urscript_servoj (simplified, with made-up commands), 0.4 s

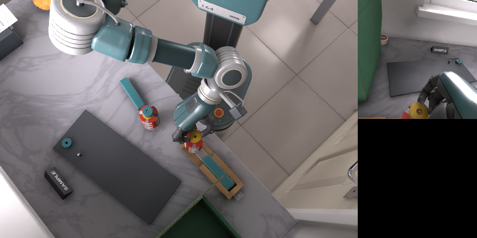R joints 113 8 -105 122 -108 96 -11, 438 85 130, 29 29 -91, 67 -74 -2, 15, tips 17 26 107, 18 67 108, 6 45 63, -10 43 56, -22 41 51. Torso joints 636. Camera 609 119 981, -23 -11 -97, -40 92 -1
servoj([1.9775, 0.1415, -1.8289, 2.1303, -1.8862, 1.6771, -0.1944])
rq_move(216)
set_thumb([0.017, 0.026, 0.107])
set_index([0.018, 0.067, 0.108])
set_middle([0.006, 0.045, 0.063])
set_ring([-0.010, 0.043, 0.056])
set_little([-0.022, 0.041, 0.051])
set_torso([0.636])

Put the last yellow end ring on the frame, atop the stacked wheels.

servoj([1.9637, 0.1359, -1.8448, 2.1308, -1.9039, 1.6720, -0.1823])
rq_move(255)
set_thumb([0.017, 0.031, 0.104])
set_index([0.019, 0.059, 0.105])
set_little([-0.021, 0.041, 0.051])
